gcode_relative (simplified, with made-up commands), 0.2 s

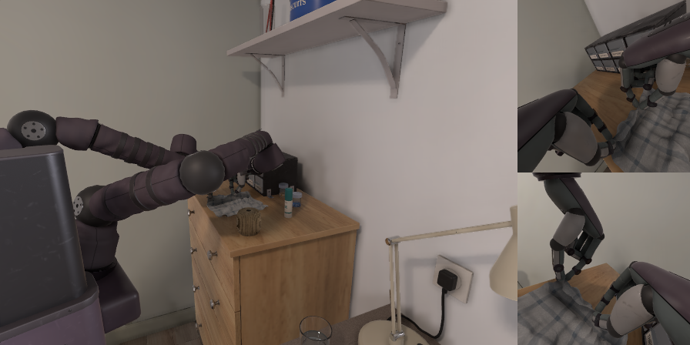R 94 -670 48, 39 5 -92, 92 3 40, 0, tips 15 34 141, 15 47 142, 7 38 66, -9 36 57, -23 36 52. L 122 -583 50, 0 -22 -98, -75 64 -14, 0, tips 15 -33 141, 15 -47 142, 7 -37 66, -9 -37 57, -23 -35 52. Camera -785 -61 410, 74 -62 -26, -64 -77 0

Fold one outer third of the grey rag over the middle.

T1 G91 G1 X-0.3 Y-0.2 Z-0.7 A-0.1 B-0.3 C-0.1 S0.0
T2 G91 G1 X-0.1 Y0.0 Z0.0
